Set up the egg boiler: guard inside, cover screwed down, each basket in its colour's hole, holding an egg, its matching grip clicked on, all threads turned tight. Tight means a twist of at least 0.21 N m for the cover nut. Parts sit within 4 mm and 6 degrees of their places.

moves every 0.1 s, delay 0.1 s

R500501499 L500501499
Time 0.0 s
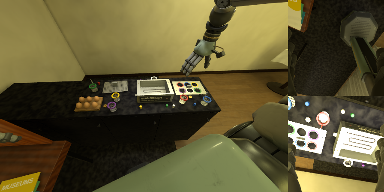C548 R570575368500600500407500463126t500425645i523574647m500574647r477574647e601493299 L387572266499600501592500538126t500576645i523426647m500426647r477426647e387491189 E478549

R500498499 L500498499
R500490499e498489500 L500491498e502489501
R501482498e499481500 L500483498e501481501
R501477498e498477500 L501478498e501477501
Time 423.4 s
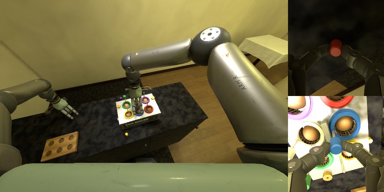C551 R487636343503599489512489401011t500484643i523577645m500513646r477578645e546533320 L342676348500600500414500552013t500516645i523421645m500485646r477422645e377566291 E500552

R501502498
R501501498
hold
Rt500531482m500453465
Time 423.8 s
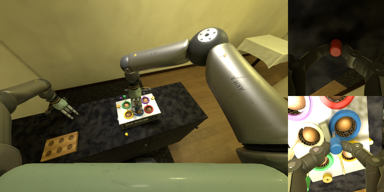C551 R487636343504599489512489401011t500484643i523577645m500513646r477578645e545533320 L342676348500600500414500552013t500516645i523421645m500485646r477422645e377566291 E500552

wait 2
R502499499
R502497499
R503495499
R503494499
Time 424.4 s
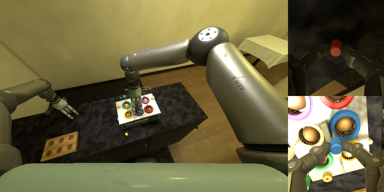C551 R487635343504599489512489401011t500485643i523577645m500513646r477578645e545533320 L342676348500600500414500552013t500516645i523421645m500485646r477422645e377566291 E500552

R502489499
R502485499
R502484499
R501485498
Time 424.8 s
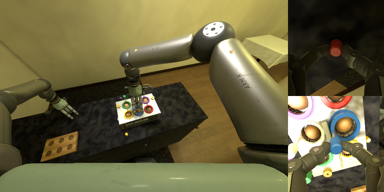C551 R487630343504599489512489401011t500485643i523577645m500513646r477578645e546530319 L342676348500600500414500552013t500516645i523421645m500485646r477422645e377566291 E500552

R501491498
hold
hold
hold
R501498499500500499500
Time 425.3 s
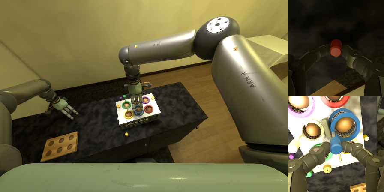C551 R487627343504599489512489401011t500485643i523577645m500513646r477578645e547528319 L342676348500600500414500552013t500516645i523421645m500485646r477422645e377566291 E500552

R501496499
R501495499
R501495499
R502496499
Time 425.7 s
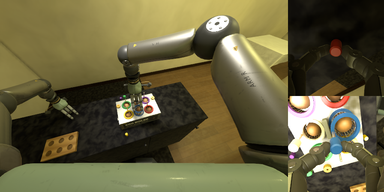C551 R487625343505599489512489401011t500485643i523577645m500513646r477578645e546527318 L342676348500600500414500552013t500516645i523421645m500485646r477422645e377566291 E500552

R502496499
hold
hold
hold
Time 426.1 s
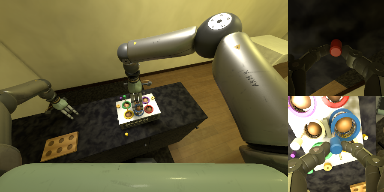C551 R487624343505599489512489401011t500485643i523577645m500513646r477578645e546526318 L342676348500600500414500552013t500516645i523421645m500485646r477422645e377566291 E500552

R498496497500492500500e490492496
R496491496500481500500
R493487493500466500500
R491485490499453500500
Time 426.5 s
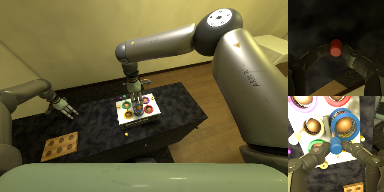C551 R486621343507599491531489406011t500485643i523577645m500513646r477578645e542521315 L342676348500600500414500552013t500516645i523421645m500485646r477422645e377567291 E500552

R492484489500448499500
R494484487500447499500
R497484486499447500500e490470480
R500484485499447500500
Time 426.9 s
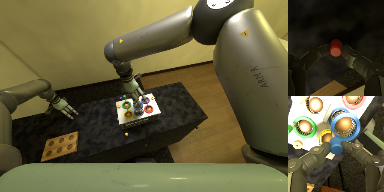C551 R483615339512599497584489447011t500485643i523577645m500513646r477578645e537512310 L342676348500600500414500552013t500516645i523421645m500485646r477422645e377566291 E500552

R504484485500447500500
R506484486500448500500
R508484487499448500500
R509484488499447499500
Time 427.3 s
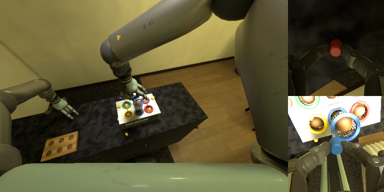C551 R483607332509599507593489534011t500485643i523577645m500513646r477578645e540496300 L342676348500600500414500552013t500516645i523421645m500485646r477422645e377566291 E500552

R511484490499448499500
R513485493500452502500
R512491499503471513500
R510497505504490524500e566502507
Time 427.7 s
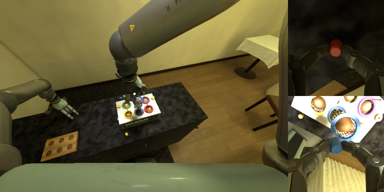C551 R488600329499599512547490588011t500485643i523577645m500513646r477578645e553488295 L342676348500600500414500552013t500516645i523421645m500485646r477422645e377566292 E500552

R510500508504498529500
R510501508504500530500
R508501506504501530500
R507501505504501530500e577551508
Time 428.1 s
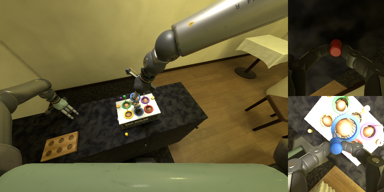C551 R490600333456588517544504590011t500485643i523577645m500513646r477578645e586498299 L342676348500600500414500552013t500516645i523421645m500485646r477422645e376567291 E500552

R506501505504500529500e573562504
R507501506504500529500e562562496
R508501506504500529500e548557491
R508502506504500529500e539553490
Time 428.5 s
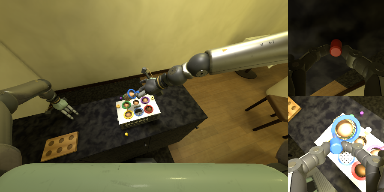C551 R491599336423560522540518590011t500485643i523577645m500513646r477578645e613524298 L342676348500600500414500552013t500516645i523421645m500485646r477422645e376567291 E500552

R506501504504500525500e525545493
R502501501503500522500e506524502
R501501500503500519500e485498514
R501500500502500511500e481490514
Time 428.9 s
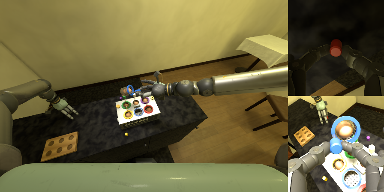C551 R493599339407528524532527591011t500485643i523577645m500513646r477578645e616534300 L341676348500600500414500552013t500516645i523421645m500485646r477422645e376567291 E500552

R500499500501500504500
hold
hold
hold
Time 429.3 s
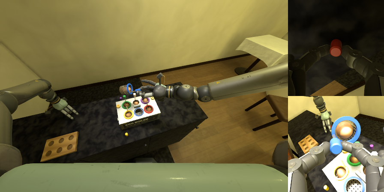C551 R493598339406522525530528591011t500485643i523577645m500513646r477578645e615533301 L342676348500600500414500552013t500516645i523421645m500485646r477422645e377567291 E500552

R502500498500500501500
hold
hold
hold
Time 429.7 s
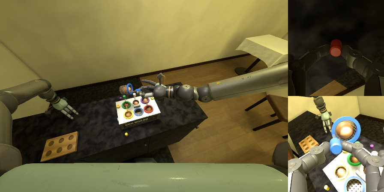C551 R493598339406522525530528591011t500485643i523577645m500513646r477578645e615533301 L342676348500600500414500552013t500516645i523421645m500485646r477422645e376567291 E500552

R500499500500500504500
R500499501500500505500
R501500501500500504500e498503503
hold
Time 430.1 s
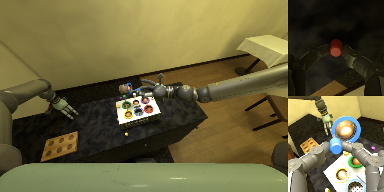C551 R493598340405518525529529591011t500485643i523577645m500513646r477578645e614536302 L342676348500600500414500552013t500516645i523421645m500485646r477422645e376567291 E500552

hold
R501500498
hold
hold
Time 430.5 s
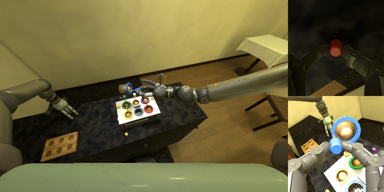C551 R493598339405517524529530591011t500485643i523577645m500513646r477578645e614536302 L342676348500600500414500552013t500516645i523421645m500485646r477422645e376567291 E500552

R501500499501500502500
hold
hold
R501500500500499503500
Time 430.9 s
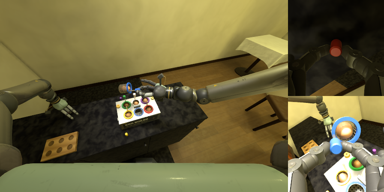C551 R493598339404515525528530591011t500485643i523577645m500513646r477578645e614536302 L342676348500600500414500552013t500516645i523421645m500485646r477422645e376567291 E500552

hold
hold
hold
hold
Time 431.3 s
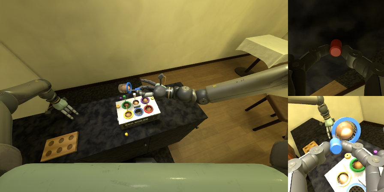C551 R493598340404513524527531591011t500485643i523577645m500513646r477578645e614538302 L342676348500600500414500552013t500516645i523421645m500485646r477422645e376567291 E500552

R501500498499501501500
R502498498490501507500e509515495
R503496498481501513500e518534489
R504496498478502515500e520541486
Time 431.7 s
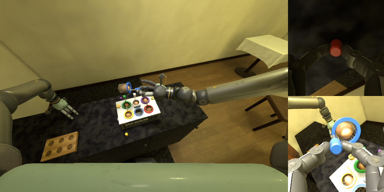C551 R493597340403508523524546585011t500485643i523577645m500513646r477578645e618545300 L342676348500600500414500552013t500516645i523421645m500485646r477422645e377567291 E500552

R504495499475502515500e518539484
R502493502464501510500e515525484
R502491507454500505500e510501490
R502492509449500504500e503488498
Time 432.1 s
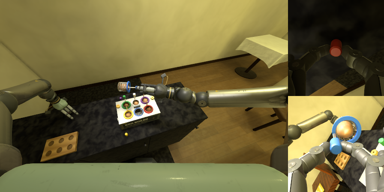C551 R494594341403506522516586549011t500485643i523577645m500513646r477578645e624555294 L342676348500600500414500552013t500516645i523421645m500485646r477422645e376567291 E500552

R502493511448501505500
R502497512448501506500
R503499513448501507500
R503502512449501509500e493505508
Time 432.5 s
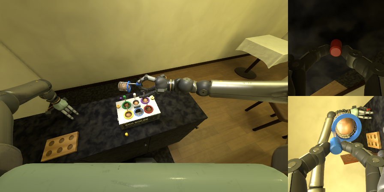C551 R494592346402513515510598481011t500485643i523577645m500513646r477578645e624553294 L342677348500600500414500552013t500516645i523421645m500485646r477422645e377567292 E500552

R503504511449501510500
R503506510448500510500
R502507507456500509500
R501502500492500502500
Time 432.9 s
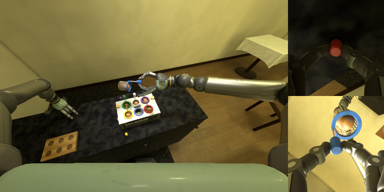C551 R495594351400508506499552414011t500485643i523577645m500513646r477578645e621560297 L342676348500600500414500552013t500516645i523421645m500485646r477422645e376566291 E500552

R500495492531500493500
R499492487549500489500e505474497
R499495485552499489500
R499498486552498490500
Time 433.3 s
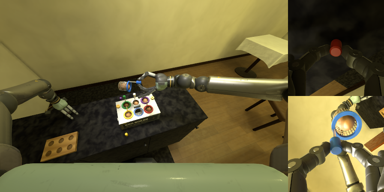C551 R494592347402515513508591459011t500485643i523577645m500513646r477578645e623552295 L342676348500600500414500552013t500516645i523421645m500485646r477422645e376567291 E500552

R499502486551497491500
R500503487551497493500e502498499
R501506487551498495500e501502499
R501508487551498496500e500508500
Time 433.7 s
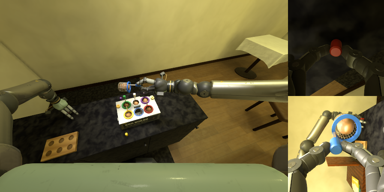C551 R494593342403512521519591535011t500485643i523577645m500513646r477578645e624551294 L342676348500600500414500552013t500516645i523421645m500485646r477422645e376567291 E500552

R500509489549499497500e497513503
R500508493536499498500e498512503
R501506496521500499500e499508502
R501503497514500500500e497503503
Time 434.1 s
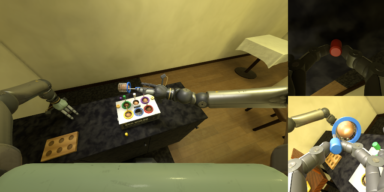C551 R494596340403503525522559578011t500485643i523577645m500513646r477578645e624556295 L342676348500600500414500552013t500516645i523421645m500485646r477422645e376567291 E500552

R500504497512500500500e496499506
R500504497513500499500e491493510
R499504498513500500500e480478521 Le502501503
R501503500511500500500e469465528
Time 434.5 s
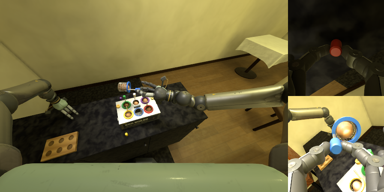C551 R493597339403499525522543588011t500485643i523577645m500513646r477578645e618552300 L342676348500600500414500552013t500516645i523421645m500485646r477422645e376567292 E500552

R502501501506500500500
R502500500502500500500e492491506
hold
hold
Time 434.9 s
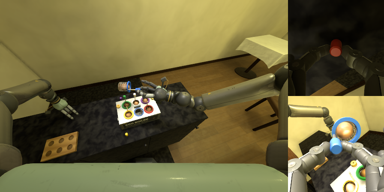C551 R494598339403498525523538590011t500485643i523577645m500513646r477578645e613546304 L342676348500600500414500552013t500516645i523421645m500485646r477422645e377567291 E500552

hold
hold
R499497500483500501500e512502490
R499493501464499503500e524506479
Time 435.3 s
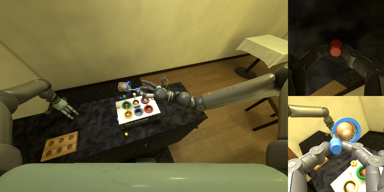C551 R493597339403500525522547586011t500485643i523577645m500513646r477578645e615547303 L342676348500600500414500552013t500516645i523421645m500485646r477422645e377567291 E500552

R502490503454500503500e527511475
R503490506451501503500e519509481
R503491509450502504500e508499492 Le503500504
R502493511449503505500
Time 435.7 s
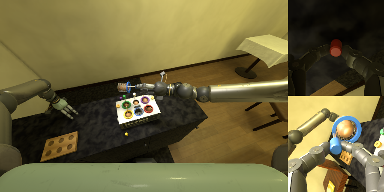C551 R493593343403513520519593531011t500485643i523577645m500513646r477578645e623550295 L341676348500600500414500552013t500516645i523421645m500485646r477422645e376567292 E500552

R501497512450503506500
R502499512449503507500
R503501511450503508500e494505506
R504504511450503509500t500531481m500454466e493508508
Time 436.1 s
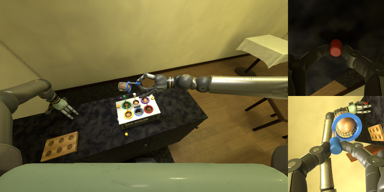C551 R494592348402517512510589456011t500485643i523577645m500513646r477578645e622551296 L342676348500600500414500552013t500516645i523421645m500485646r477422645e377567291 E500552

R503506510449503510500
R503509509450503509500
R503511507450502509500
R502512505449502508500
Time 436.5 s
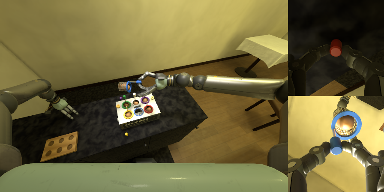C551 R495596352401510504499533406011t500485643i523577645m500514646r477578645e620559298 L342676348500600500414500552013t500516645i523421645m500485646r477422645e376567291 E500552

R502512502449503507500e494521502
R502512500452503505500
R501508498471502503500
R501503498491501501500
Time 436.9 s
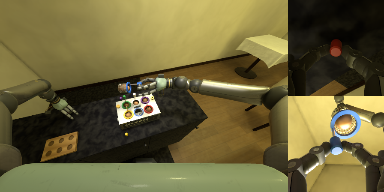C551 R495600353400506503496470405011t500485643i523577645m500514646r477578645e619567298 L342676348500600500414500552013t500516645i523421645m500485646r477422645e376567291 E500552

hold
R501500499
hold
R501500499500499499500
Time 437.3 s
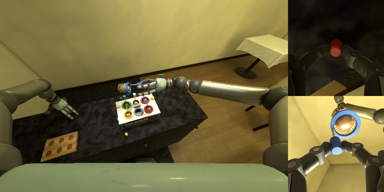C551 R495600353400506503495469405011t500485643i523577645m500514646r477578645e619567298 L342676348500600500414500552013t500516645i523421645m500485646r477422645e376567291 E500552

R501499499498499490500
R502499498497500480500
R501499497497500474500
R500499495497500472500
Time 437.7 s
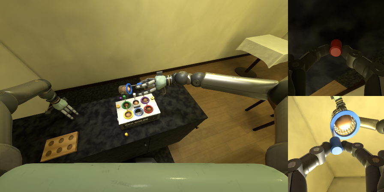C551 R495601353405531501488468406011t500485643i523577645m500514646r477578645e618555300 L342676348500600500414500552013t500516645i523421645m500485646r477422645e376567291 E500552

R498498493496500471500e481451515
R497499492496500471500e472448517
R496498491496500471500
R496498491496500471500
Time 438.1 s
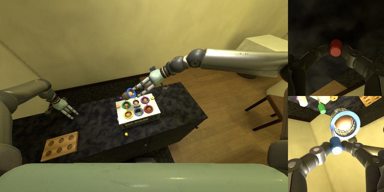C551 R494601350427568499474471408011t500485643i523577645m500514646r477578645e607534306 L342676348500600500414500552013t500516645i523421645m500485646r477422645e376567291 E500552

R496498491496500470500
R496498491496500472500
R498499494498500482500
R500500497
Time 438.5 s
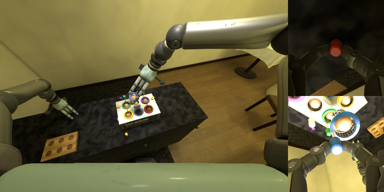C551 R493601347458590495464478409011t500485643i523577645m500514646r477578645e588518311 L342677348500600500414500552013t500516645i523421645m500485646r477422645e377567291 E500552

hold
hold
hold
hold
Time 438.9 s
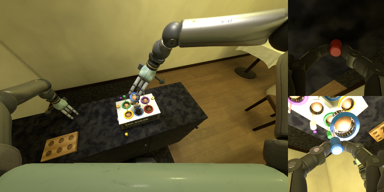C551 R493601347458591495464478409011t500485643i523577645m500514646r477578645e586518311 L342676348500600500414500552013t500516645i523421645m500485646r477422645e376566291 E500552

R498500498
R498501498
hold
hold
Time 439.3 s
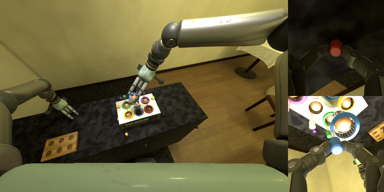C551 R492601347458591495464478409011t500485643i523577645m500514646r477578645e587518312 L342676348500600500414500552013t500516645i523421645m500485646r477422645e377567291 E500552

hold
hold
hold
R499499497498498493500
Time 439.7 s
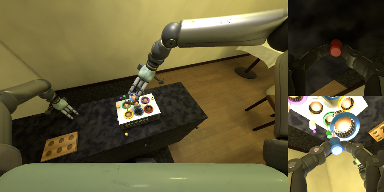C551 R492601347458591495464478409011t500485643i523577645m500514646r477578645e586518312 L342676348500600500414500552013t500516645i523421645m500485646r477422645e376567291 E500552

R498499495497495485500
R497499494498496483500
R497500494498499485500
R499500494498500487500e459485497
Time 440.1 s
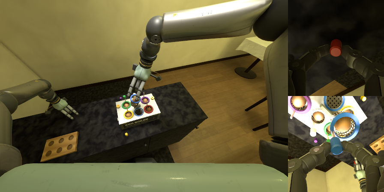C551 R491601345480597489464483408011t500485643i523577645m500514646r477578645e569511312 L342676348500600500414500552013t500516645i523421645m500485646r477422645e377567291 E500552

R500499496499500489500
R501499497499500492500
R500500496499500494500t500530483m500453465
R500503497500498495500
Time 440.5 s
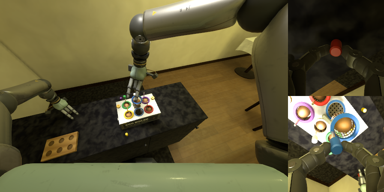C551 R491600344493599487462486409011t500485643i523577645m500514646r477578645e557507311 L342676348500600500414500552013t500516645i523421645m500485646r477422645e377566291 E500552

R499506498500495496500
R498513499500488497500
R496521499500482499500
R495525499500479500500
